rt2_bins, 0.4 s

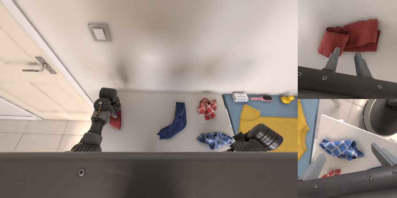R 235 -421 930, 0 0 -100, -51 86 0, 110. L 467 216 826, -7 1 -100, 99 -14 -7, 36. Base. Head 0 60. Camera 117 0 1618, 50 0 -87, 0 -100 0

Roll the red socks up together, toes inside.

0 128 128 128 128 128 128 0 99 133 131 127 114 128 165 128 128 128 128 128
